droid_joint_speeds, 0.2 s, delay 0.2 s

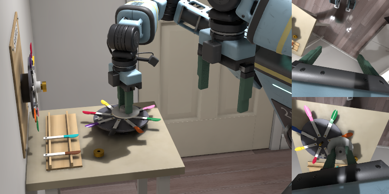R joints -10 113 47 114 106 -84 41, 455 -374 100, 0 1 -100, 2 100 1, 29. L joints 159 16 -87 80 -58 107 -111, 475 53 322, 0 0 -100, 0 100 0, 110. Torso joints 302. Base. Camera 1056 701 735, -47 -76 -44, -85 53 0

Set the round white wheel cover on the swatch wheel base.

[0.02, -0.23, -0.10, -0.01, -0.18, -0.02, -0.17, 0.79, 0.00, 0.00, 0.00, 0.00, 0.00, 0.00, 0.00, 0.00, 0.000, 0.000, 0.000, 0.00]
